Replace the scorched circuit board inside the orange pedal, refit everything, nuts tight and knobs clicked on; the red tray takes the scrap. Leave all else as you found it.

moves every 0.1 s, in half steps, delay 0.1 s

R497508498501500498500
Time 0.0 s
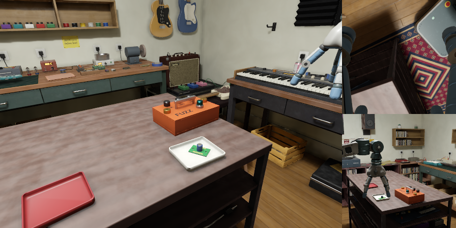C524 R612539381499600500443500418160t500407658i593500658m500593658r407500658e639484315

R496504500
R497490501e504482500
R497474501e504464500
R497460498e503454499
R497456498e503456499
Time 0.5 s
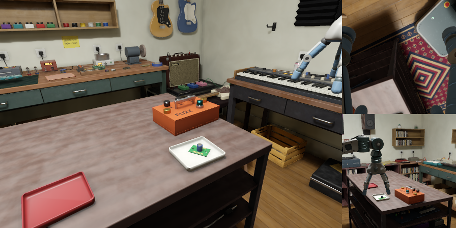C524 R612534381499600500443500418160t500407658i593500658m500593658r407500658e639481315

R496458500e503458499
R497464498e504458500
R497466498e504458500
R497476501e506458501
Re505474503
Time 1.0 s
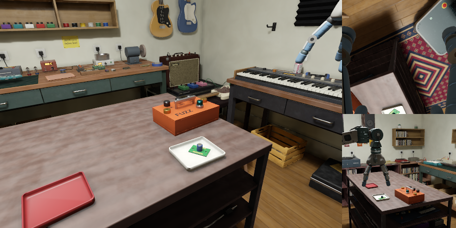C524 R612523381500600500443500418160t500407658i593500658m500593658r407500658e639470315

R496506500
hold
hold
hold
hold
B504500504
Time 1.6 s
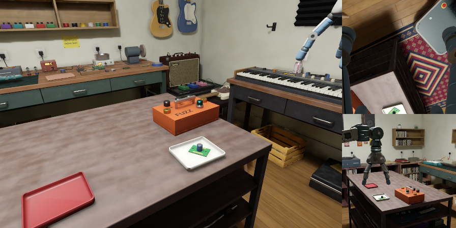C524 R612521381500600500443500418160t500407658i593500658m500593658r407500658e639467315

B517500517
B532501534
B543502547
R489508498 B546502550
B541502542
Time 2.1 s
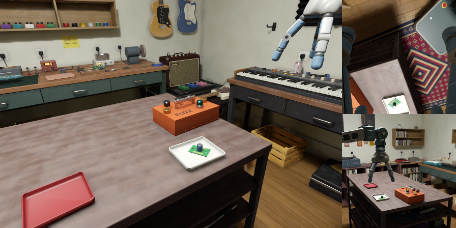C524 R592522385499600500450500413160t500407658i593500658m500593658r407500658e624467322

B528501527
R503508499 B512500508
B505500490
R518504506 B509500476
B516500462
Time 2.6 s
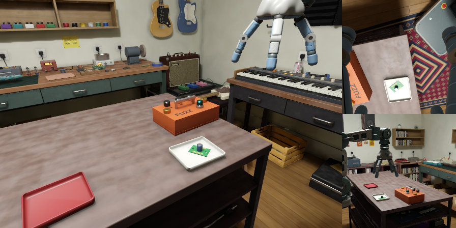C524 R570521386500600500457500410160t500407658i593500658m500593658r407500658e609467327

B523499450
R479504488 B528499440
B532498432
B534498428
B535498426
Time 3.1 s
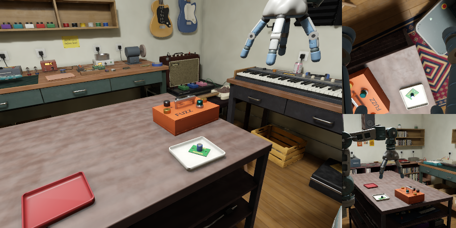C524 R581521400500600501441501419160t500407658i593500658m500593658r407500658e608467334

B534498429
B531498432
B528498439
B524499450
B518499464
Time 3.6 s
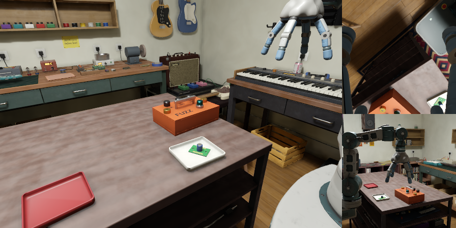C524 R600522415500600500422500438160t500407658i593500658m500593658r407500658e608467344

R500502500 B511499477
hold
R497502498
hold
hold
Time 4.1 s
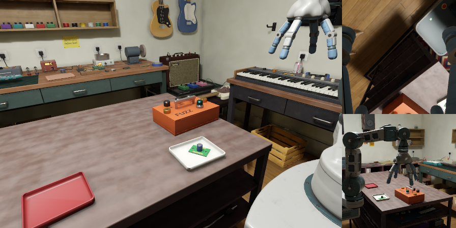C524 R606522418500600500417500444160t500407658i593500658m500593658r407500658e608467347

hold
R500502500
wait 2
B500500500
R497504501500502500500
R490504506500506500500
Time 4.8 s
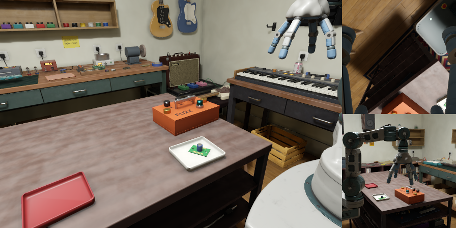C524 R605521419500600500417500444160t500407658i593500658m500593658r407500658e608467347

R479506511500514500500
R469506517500520500500
R458508519500528500500
R446510524500534500500
R434512526500540500500
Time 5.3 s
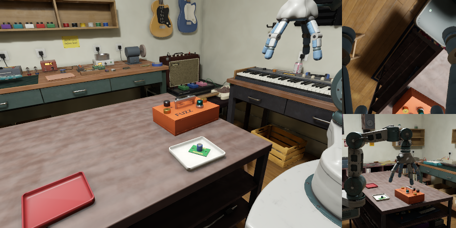C524 R598523422500600500409500459160t500407658i593500658m500593658r407500658e606467351

R424512527500546500500
R415514526500552500500
R404514525499556502500e445502535
R396516522499560502500e438502533
R388518517499564502500e436502530
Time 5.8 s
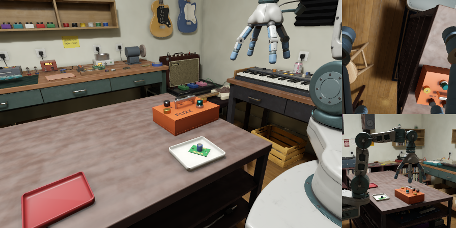C524 R576525429500600500400500504160t500407658i593500658m500593658r407500658e595467359

R383520512500566500500e435502524
R379520505500568500500e430502519
R376520497500570500500e428504516
R376520489500570500500e428504511
R379520484500570500500e429504507
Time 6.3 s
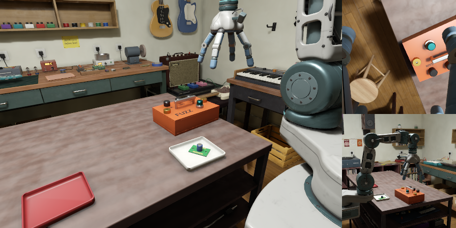C524 R545530431500600499421500561160t500407658i593500658m500593658r407500658e577468366

R382518479500568500500e428504499
R387518470500564500500
R392518466500560500500
R402518465500558500500
R412516464502554501500
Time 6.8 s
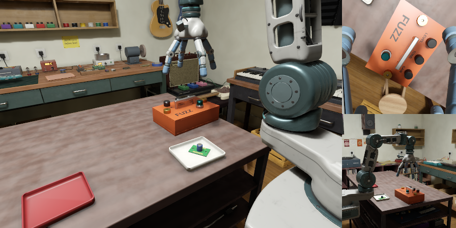C524 R515534424500600499469501595160t500407658i593500658m500593658r407500658e558469366

R422514463502548501500e447502480
R431512464500542500500
R442512468500536500500
R455512474500528500500
R468508479500522500500
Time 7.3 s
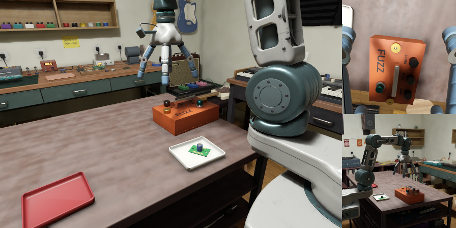C524 R496537415500600500508500600160t500407658i593500658m500593658r407500658e545470363

R477506484500514500500
R488504493
R497502498500502500500
hold
hold
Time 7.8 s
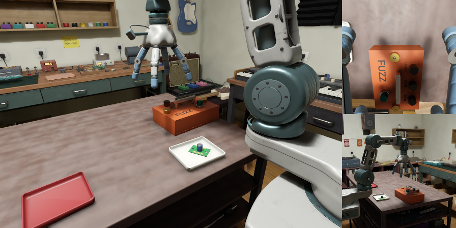C524 R492538413500600500517500599160t500407658i593500658m500593658r407500658e542470361

hold
hold
hold
R502504501
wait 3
R502506501t500509500i491500500m500491500r509500500
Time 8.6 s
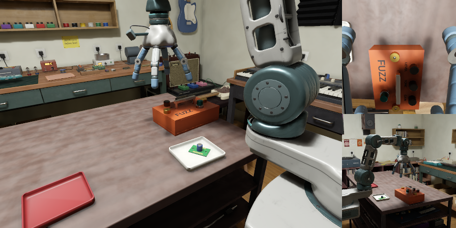C524 R492538413500600500517500599160t500407658i593500658m500593658r407500658e542470361

R501510505t500512500i488500500m500488500r512500500
R502512508t500511500i489500500m500489500r511500500
R501512510t500511499i490500499m500490499r510500499
R503516511498500499500t500511500i489500500m500489500r511500500
R504518514t500511500i489500500m500489500r511500500
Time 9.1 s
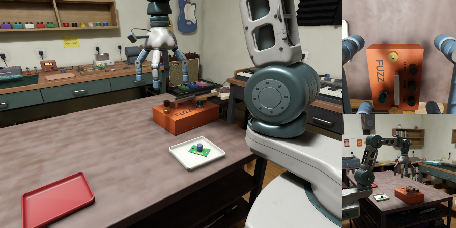C524 R492540414500600500517500599139t500421658i580500658m500580658r420500658e542470362

R504520516498500499500t500512500i489500500m500489500r511500500
R504522516t500511500i489500500m500489500r511500500
R503524518498500499500t500511500i489500500m500489500r511500500
R504526521t500512500i489500500m500489500r511500500
R505528524498500499500t500512500i489500500m500489500r511500500
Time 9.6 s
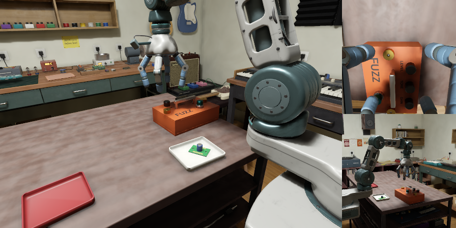C524 R493546419501600498517502599101t500442658i561500658m500561658r439500658e540472366

R506528522497500498500t500512500i488500500m500488500r512500500
R504526521t500512500i488500500m500488500r512500500
R503526518499500497500t500512500i488500500m500488500r512500500
R504522516t500513500i487500500m500487500r513500500
R502520515498500499500t500513500i487500500m500487500r513500500
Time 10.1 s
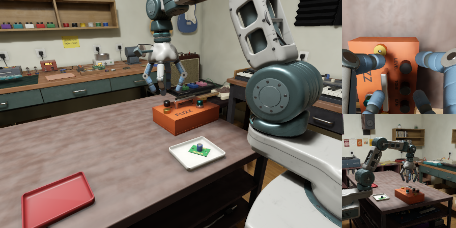C524 R495552424503600496517504599064t500461658i544500658m500544658r456500658e538475372

R502518515t500511500i487500500m500487500r513500500
R504518514t500506500i487500500m500487500r513500500
R502516508t500505499i493500498m500493498r507500498
R501512505t500513495i481500492m500481492r519500492
R501510503t500501500i498500500m500498500r502500500
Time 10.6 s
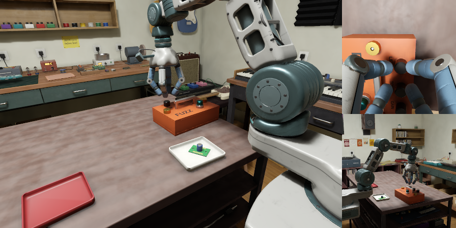C524 R495556427504600495517505598032t500476657i527500657m500527657r473500657e537477376

R501508503t500496501
hold
R500504500
hold
hold
hold
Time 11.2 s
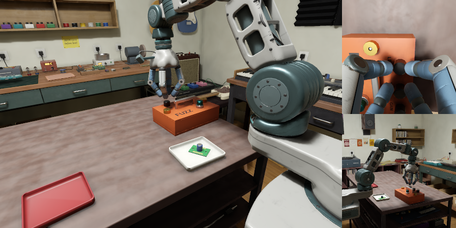C524 R495557428504600495517504598032t500474657i525500657m500525657r475500657e537477376

R498522499498498499500
R498540499
R498546499
R498536499
R501522498
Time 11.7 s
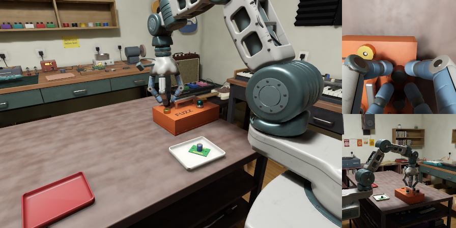C524 R495564428504600494516505599032t500474657i525500658m500525658r475500658e535479377

R501510498
hold
hold
Rt500504500i495500500m500495500r505500500
hold
Rt500504500i495500500m500495500r505500500
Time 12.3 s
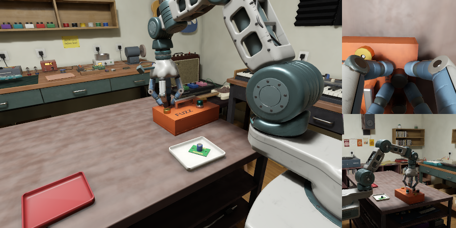C524 R495566427504600494516505599028t500476657i523500658m500523658r477500658e535479378

Rt500505500m500495500r505500500
Ri500500499m500499500r501500500
Rt500504498i491500496m500492496r508500496
Rt500511493i479500489m500480489r520500489
Rt500518489i469500482m500469481r530500482
Rt500520489i468500480m500468480r531500480
Rt500519489
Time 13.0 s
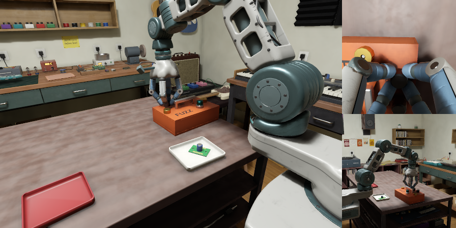C524 R495566427504600494516505599019t500481656i520500657m500519657r481500657e535479378

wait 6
R500496500
R500492500
R500486500
R500482500
hold
hold
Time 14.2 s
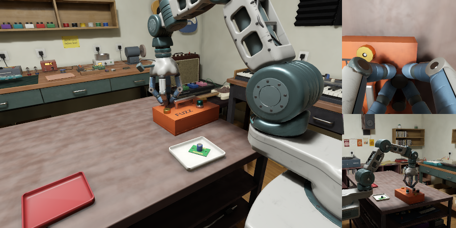C524 R495564428504600495516505599019t500481656i520500657m500519657r482500657e536478377

hold
R500502500
hold
R498488496
R494460487
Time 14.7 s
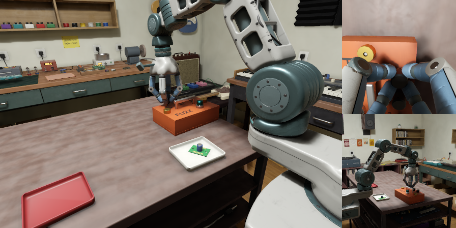C524 R495564428504600494516505599019t500481656i520500657m500519657r482500657e535479377

R477450461502500501500
R455466422
R439488392502500501500t500518491m501469480
R434498384503500502500
R436506385503500502500
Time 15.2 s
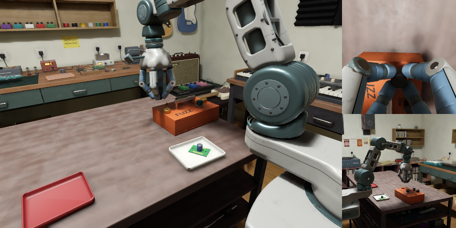C524 R486555413503600495516504599019t500481656i520500657m500519657r482500657e534474367

R437516386502500501500
R443542396502500501500
R453576419
R471594448501500503500
R486590476
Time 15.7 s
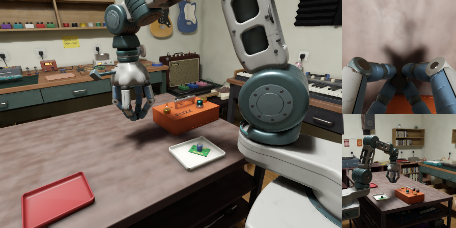C524 R471563386502600498516501599019t500481656i520500657m500519657r482500657e527472354

R497574494
R502562501t500518490i468501480m501469480r530501481
R502544501
Ri468501480m501469480r530501481
R500504500i468501480m501469480r530501481
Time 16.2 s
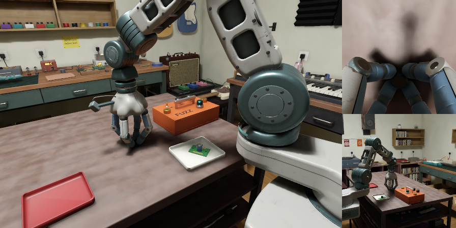C524 R469582383501600498516501599019t500481656i520500657m500519657r482500657e520476356

Ri468501480m501469480r530501481
Ri469501480m501469479r530501480
Rt500514493i475501486m501475485r523501486
Rt500505498i491500496m500491496r508500496
R500500500t500499500i501500500m500501500r499500500
Rt500497500i503500500m500503500r497500500
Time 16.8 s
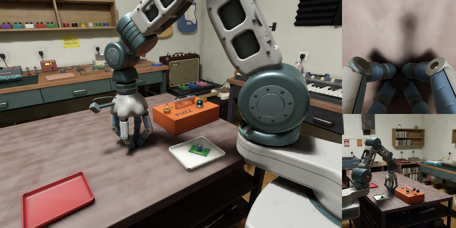C524 R469582383501600499516501599020t500480656i520500657m500519657r481500657e520476356

R500494500i503500500m500503500
R500468500
R501438503m500502500r498500500
R510408515t500499500i501500500m500502500r497500500
R521394531t500498501i501500500
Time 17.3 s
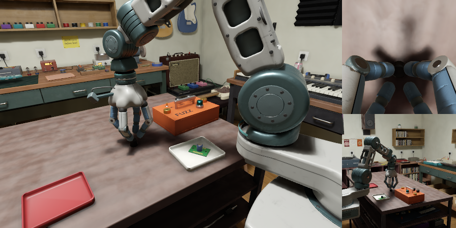C524 R469572383501600499516501599027t500477656i524500657m500524657r477500657e523474354

R542410559498500499500i501500500
R560440587498500496500
R572472606496500495500
R576492610t500499500
R576502610
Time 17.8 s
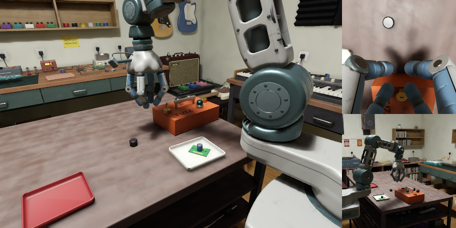C524 R483555403502600497516503599030t500476657i525500657m500525657r475500657e534471358

R576502610498500499500
R575502609497500498500
R573504604
R558508583499502497500
R539508556
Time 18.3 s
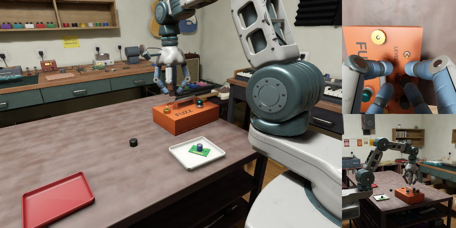C524 R502555430503600494516505599031t500475657i525500657m500525657r475500657e540475375

R519508527
hold
R500502500
hold
hold
